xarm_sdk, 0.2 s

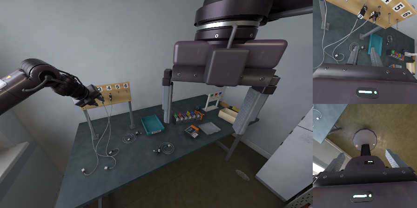R 308 -16 586, -1 -1 -100, 0 -100 1, 110. L 569 466 426, 70 9 -71, 57 -68 47, 31. Base. Camera 143 25 700, 85 21 -48, 25 -97 0
right.set_servo_cartesian([307.6, -16.1, 585.5, 179.7, 0.4, 0.0])
right.set_gripper_position(850)
left.set_servo_cartesian([569.1, 466.1, 426.4, 146.4, -31.6, 59.2])
left.set_gripper_position(236)
base.move(0.0, 0.0, 0.0)

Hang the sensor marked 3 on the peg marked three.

finish()
